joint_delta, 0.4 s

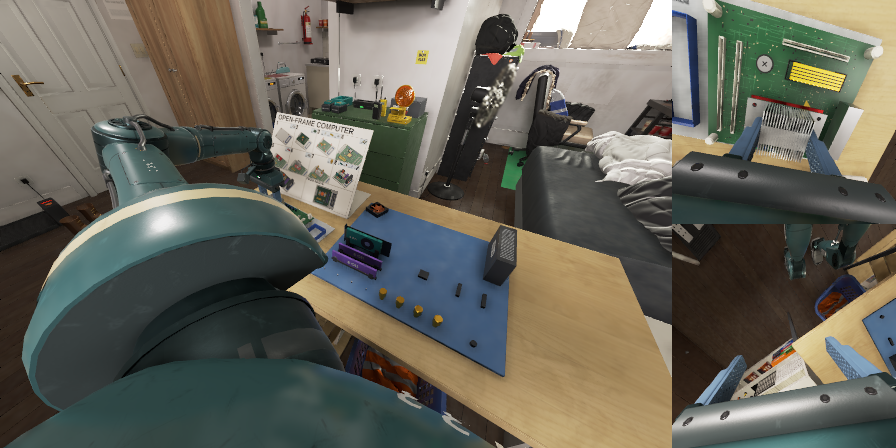R joints 113 67 -81 123 -65 109 -119, 329 -268 295, 1 1 -100, 0 100 1, 110. L joints 70 104 -88 74 100 -74 -14, 232 705 70, 0 0 -100, -32 95 0, 55. Torso joints 379. Base. Head 57 40. Camera 76 72 497, 42 64 -64, 84 -54 0

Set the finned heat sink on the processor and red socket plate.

R500499500500500500500500 L494492481492510523496490 B500500500
